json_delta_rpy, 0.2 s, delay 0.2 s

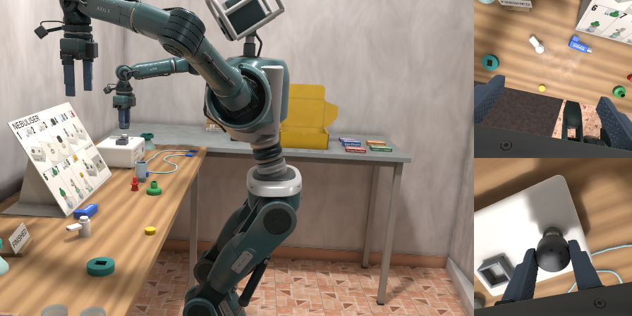R 529 -371 147, 0 0 -100, -17 -99 0, 37. L 441 351 375, 0 0 -100, 0 -100 0, 110. Base. Camera 6 1524 522, 3 -97 -25, -100 -4 4

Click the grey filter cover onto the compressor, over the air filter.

{"right": {"position": {"x": 0.1, "y": 0.3, "z": -18.5}, "rotation": {"roll": -0.4, "pitch": 0.3, "yaw": 0.0}, "grip": 0.00}}
